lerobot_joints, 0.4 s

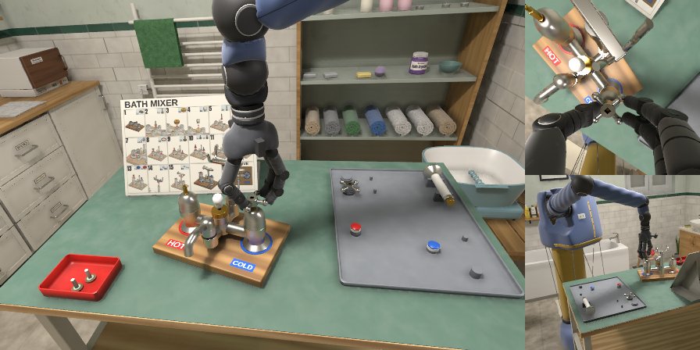R joints 109 22 -113 106 -70 12 -100, 728 -28 160, 1 0 -100, 5 -100 0, 34, tips 0 -30 176, 15 27 178, -15 27 178. Torso joints 707. Base. Camera 227 148 552, 78 -31 -54, -40 -92 -6
{"j1.pos": 109.2, "j2.pos": 21.8, "j3.pos": -113.3, "j4.pos": 105.8, "j5.pos": -69.8, "j6.pos": 12.2, "j7.pos": -100.4, "grip.pos": 23, "thumb_x.pos": 0.0, "thumb_y.pos": -29.6, "thumb_z.pos": 176.4, "index_x.pos": 15.2, "index_y.pos": 27.1, "index_z.pos": 178.2, "middle_x.pos": -15.2, "middle_y.pos": 27.4, "middle_z.pos": 177.6, "t1.pos": 706.8, "forward.pos": 0.0, "left.pos": 0.0, "turn_left.pos": 0.0}

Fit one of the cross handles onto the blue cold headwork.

{"j1.pos": 108.9, "j2.pos": 21.8, "j3.pos": -113.3, "j4.pos": 105.6, "j5.pos": -69.8, "j6.pos": 12.1, "j7.pos": -99.6, "grip.pos": 13, "thumb_x.pos": 0.0, "thumb_y.pos": -19.1, "thumb_z.pos": 173.4, "index_x.pos": 15.2, "index_y.pos": 18.9, "index_z.pos": 176.1, "middle_x.pos": -15.2, "middle_y.pos": 20.4, "middle_z.pos": 175.9, "t1.pos": 706.9, "forward.pos": 0.0, "left.pos": 0.0, "turn_left.pos": 0.0}
